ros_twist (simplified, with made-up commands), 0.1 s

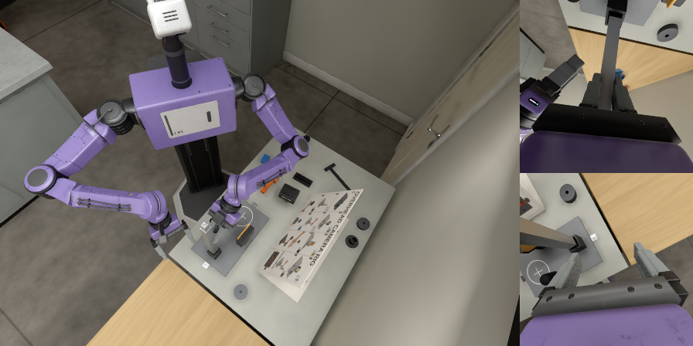R 510 -169 165, 48 13 -87, 25 -97 0, 94. L 528 -44 215, 40 -59 -70, 83 56 0, 24. Base. Camera 812 -30 1166, -43 20 -88, 34 94 5

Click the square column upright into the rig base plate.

right_twist: {linear: {x: 0.000, y: 0.000, z: 0.000}, angular: {x: 0.00, y: 0.00, z: 0.00}}
right_gripper: {position: 0.094}
left_twist: {linear: {x: 0.002, y: 0.002, z: -0.022}, angular: {x: 0.00, y: 0.00, z: 0.00}}
left_gripper: {position: 0.000}
cmd_vel: {linear: {x: 0.000, y: 0.000}, angular: {z: 0.00}}
